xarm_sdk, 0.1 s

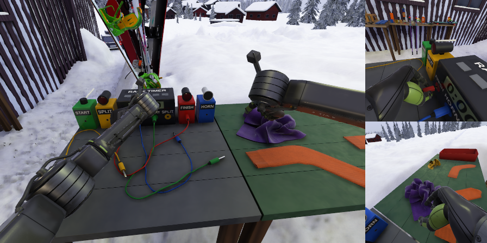R 590 -308 939, 64 13 -76, 17 -98 -2, 19, tips 15 23 124, 15 71 125, 7 43 74, -10 40 66, -21 39 59. L 739 153 832, 65 0 -76, 0 -100 0, 3, tips 16 -34 124, 15 -59 127, 6 -45 62, -10 -43 56, -22 -42 51. Base. Camera 111 -12 1218, 84 -10 -54, -11 -99 0
right.set_servo_cartesian([589.8, -307.9, 939.3, -178.8, -40.7, 9.2])
right.set_gripper_position(166)
right.move_thumb(14.8, 23.2, 124.4)
right.move_index(15.0, 70.6, 125.2)
right.move_middle(6.7, 43.3, 74.4)
right.move_ring(-9.7, 40.3, 66.1)
right.move_little(-21.3, 39.1, 59.5)
left.set_servo_cartesian([738.6, 152.6, 832.2, -179.8, -40.2, -0.1])
left.set_gripper_position(28)
left.move_thumb(15.6, -34.0, 124.5)
left.move_index(15.5, -59.2, 126.5)
left.move_middle(6.5, -45.0, 62.4)
left.move_ring(-10.0, -42.9, 55.8)
left.move_little(-22.1, -42.0, 50.8)
base.move(0.0, 0.0, 0.0)

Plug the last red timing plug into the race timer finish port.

right.set_servo_cartesian([589.9, -308.1, 939.2, -178.8, -40.6, 9.2])
right.set_gripper_position(168)
right.move_thumb(14.7, 23.3, 124.4)
right.move_index(14.4, 70.7, 125.4)
right.move_middle(6.6, 43.4, 74.6)
right.move_ring(-9.8, 40.4, 65.5)
right.move_little(-20.7, 39.5, 59.3)
left.set_servo_cartesian([737.9, 151.8, 832.9, -179.9, -40.3, -0.2])
left.set_gripper_position(75)
left.move_thumb(15.6, -29.0, 124.5)
left.move_index(14.5, -63.2, 125.5)
left.move_middle(6.4, -45.0, 62.4)
left.move_ring(-10.2, -43.1, 55.7)
left.move_little(-21.7, -42.0, 50.7)
